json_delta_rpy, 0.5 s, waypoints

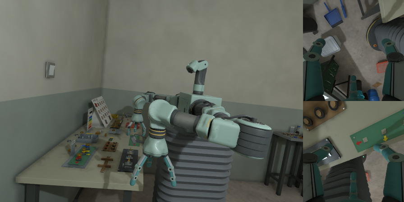R 374 -218 104, 0 0 -100, -82 -57 0, 111, tips 0 -64 147, 55 32 147, -54 31 147. L 301 423 150, 0 0 -100, 7 -100 0, 142, tips 0 82 147, 71 -41 147, -71 -41 147. Base. Camera 380 1004 488, -8 -99 -11, -99 7 11

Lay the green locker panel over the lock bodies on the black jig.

{"right": {"position": {"x": -11.1, "y": -122.7, "z": -24.6}, "rotation": {"roll": 0.2, "pitch": 0.1, "yaw": -31.3}, "grip": 0.80, "thumb": {"thumb_x": 0.0, "thumb_y": -0.9, "thumb_z": -0.1}, "index": {"index_x": 1.8, "index_y": 1.2, "index_z": -0.4}, "middle": {"middle_x": -2.0, "middle_y": 1.7, "middle_z": 0.2}}, "left": {"position": {"x": -0.2, "y": -0.7, "z": 0.3}}}
